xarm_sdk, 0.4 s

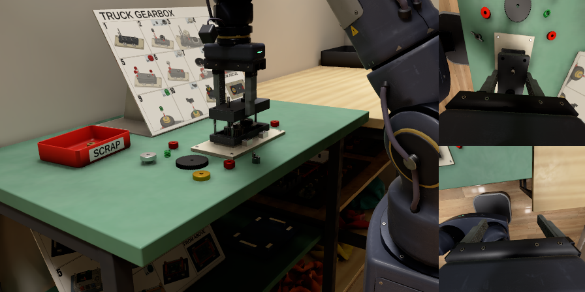R 266 -276 217, 0 0 -100, 0 -100 0, 110. L 469 44 77, 0 0 -100, 100 3 0, 57. Camera -22 703 263, 60 -74 -31, -78 -62 -3
right.set_servo_cartesian([266.3, -276.2, 217.3, -180.0, 0.1, 0.0])
right.set_gripper_position(850)
left.set_servo_cartesian([468.9, 44.1, 77.4, 179.9, 0.1, 91.7])
left.set_gripper_position(442)

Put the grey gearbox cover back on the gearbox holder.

left.set_servo_cartesian([468.7, 44.3, 67.5, 179.9, 0.2, 91.7])
left.set_gripper_position(360)
